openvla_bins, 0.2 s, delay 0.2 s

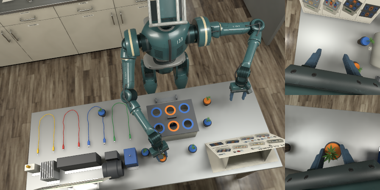R 126 397 1532, 27 71 65, -87 47 -15, 45. L 603 20 1534, 9 72 69, -100 9 4, 66. Base. Camera 1617, -8 -44 -90

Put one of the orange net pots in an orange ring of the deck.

129 110 105 127 123 118 81 128 128 128 128 128 128 152 128 128 128
